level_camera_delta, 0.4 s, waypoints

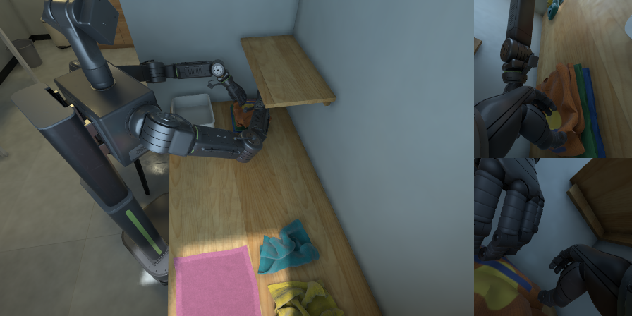R 134 764 1015, 8 75 65, 9 -66 75, 40, tips 13 13 105, 17 66 105, 3 66 105, -11 66 102, -23 68 92. L 14 771 988, 18 94 28, -72 -6 69, 38, tips 12 -14 104, 18 -65 105, 3 -65 105, -11 -65 102, -23 -66 92. Base. Camera 864, 1 78 62, 100 -2 0

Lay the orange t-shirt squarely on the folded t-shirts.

R507466438512504499499t500500500i500500500l500500500 L508467459497493492502t500501500i500500500m500499500r500499500l500499500 B500500500
